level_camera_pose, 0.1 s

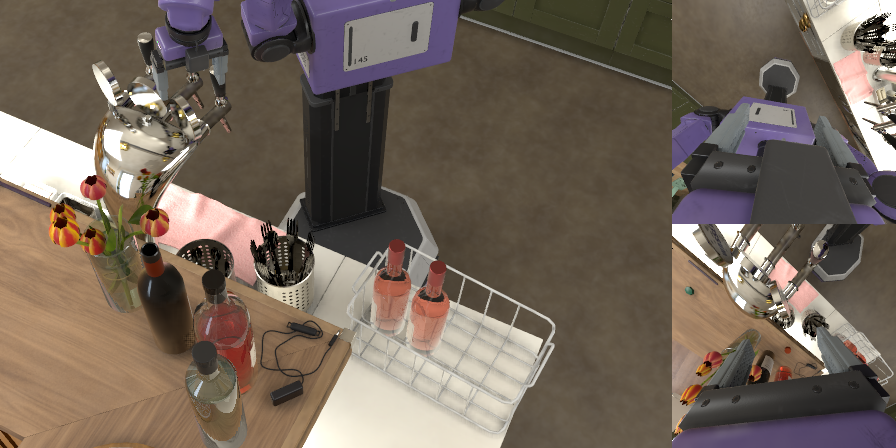R -227 1110 1021, -10 99 6, 90 7 42, 88. L 159 1096 1242, 0 100 0, -95 0 -32, 94. Camera 1486, 1 83 55, 100 -1 0
R443778505490599506590507542088 L540774561500600500405500468094

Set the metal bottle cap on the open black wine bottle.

R446786498469594516577515562085 L540774560500600500405500468094
